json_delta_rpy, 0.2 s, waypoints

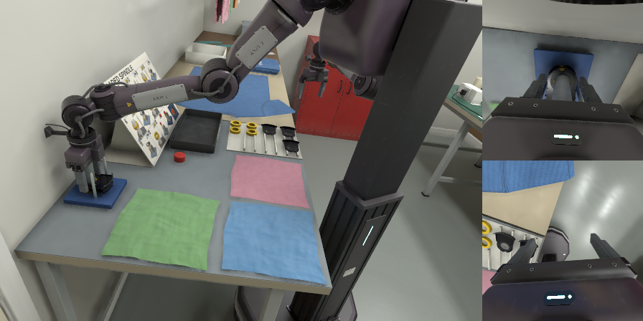R 494 -213 148, 0 0 -100, 0 -100 0, 110. L 225 724 49, 0 0 -100, 89 -46 0, 68. Base. Camera -538 678 606, 73 -41 -55, -42 -90 12

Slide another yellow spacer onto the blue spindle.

{"right": {"position": {"x": 0.0, "y": 0.2, "z": 0.0}, "rotation": {"roll": 0.1, "pitch": -0.1, "yaw": 0.0}}, "left": {"position": {"x": 0.0, "y": -0.3, "z": 37.7}, "rotation": {"roll": 0.2, "pitch": 0.0, "yaw": 0.0}}, "base": {"forward": 0.0, "left": -0.1, "turn_left": 0.0}}
